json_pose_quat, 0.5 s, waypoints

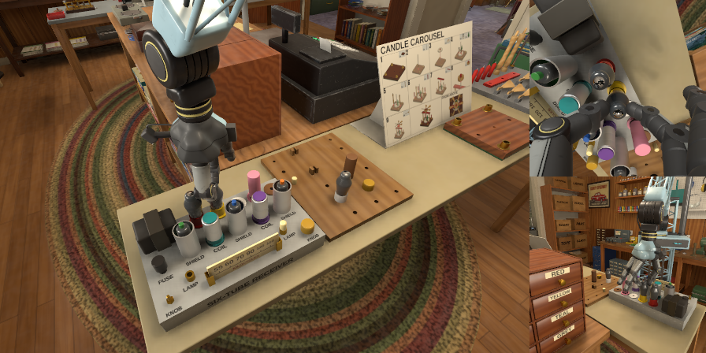R 751 -43 137, 2 -2 -100, 57 -82 3, 21, tips 0 -23 175, 30 98 175, 0 22 178, -30 101 175. Camera 398 239 560, 44 -59 -68, -82 -58 -3
{"arm": {"position": [0.751, -0.043, 0.137], "rotation": [0.013, 0.954, 0.298, 0.007], "gripper": 0.021, "thumb": [0.000, -0.023, 0.175], "index": [0.030, 0.098, 0.175], "middle": [0.000, 0.022, 0.178], "ring": [-0.030, 0.101, 0.175]}}

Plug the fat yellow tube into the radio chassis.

{"arm": {"position": [0.751, -0.043, 0.149], "rotation": [0.012, 0.954, 0.298, 0.006], "gripper": 0.034, "thumb": [0.000, -0.030, 0.175], "index": [0.030, 0.109, 0.169], "middle": [0.000, 0.030, 0.178], "ring": [-0.030, 0.111, 0.168]}}
